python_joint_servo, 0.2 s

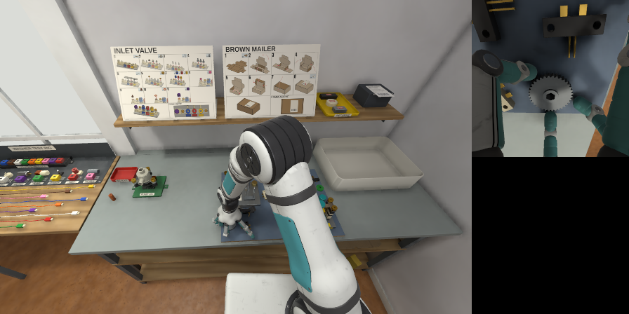R joints -32 36 123 0 21 -100, 421 223 21, 0 0 -100, -66 76 0, 63, tips 0 -39 141, 113 -37 129, 23 32 141, -23 32 141, -113 -37 129. Torso joints 758. Base. Camera 23 190 857, 71 1 -71, 2 -100 0
arm.servo_j([-0.552, 0.633, 2.142, 0.004, 0.360, -1.737])
arm.gripper.move(0.063)
arm.move_thumb(0.000, -0.039, 0.141)
arm.move_index(0.113, -0.037, 0.129)
arm.move_middle(0.023, 0.032, 0.141)
arm.move_ring(-0.023, 0.032, 0.141)
arm.move_little(-0.113, -0.037, 0.129)
torso.move(0.758)
base.move(0.000, 0.000, 0.000)

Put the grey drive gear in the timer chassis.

arm.servo_j([-0.551, 0.631, 2.144, 0.010, 0.360, -1.744])
arm.gripper.move(0.054)
arm.move_thumb(0.000, -0.034, 0.135)
arm.move_index(0.113, -0.037, 0.130)
arm.move_middle(0.020, 0.028, 0.135)
arm.move_ring(-0.020, 0.028, 0.135)
arm.move_little(-0.113, -0.037, 0.130)
